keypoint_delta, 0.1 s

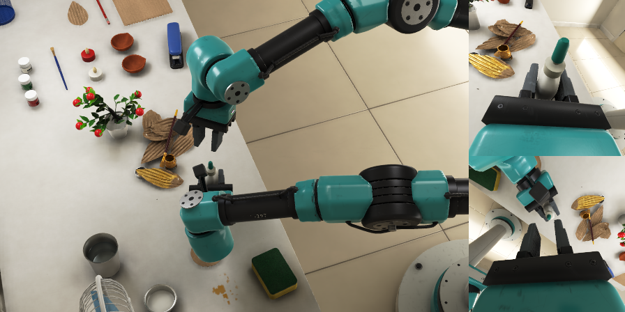R -82 1105 901, -9 97 -21, -93 -1 36, 28. L -83 1262 914, -1 26 97, 100 0 1, 31. Camera 1331, -2 79 61, 100 3 0

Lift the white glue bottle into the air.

R500500500 L500471500496500500505500500
